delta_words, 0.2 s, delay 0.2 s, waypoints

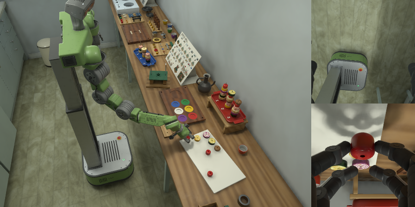R 220 1221 912, 52 82 23, -41 1 91, 27, tips 19 -22 146, 18 21 146, -18 16 145, -18 -15 145. L -580 1133 1972, 0 100 0, 93 0 37, 126, tips 18 74 147, 18 -74 147, -18 -74 147, -18 74 147. Base. Camera 2141, 0 71 70, 100 0 0

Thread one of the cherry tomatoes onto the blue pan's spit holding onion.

R left 14 up 38 away 45 ccw 1 close 14t500504499i500494498m500499500r500500500 L right 0 tipaway 0 B500500500
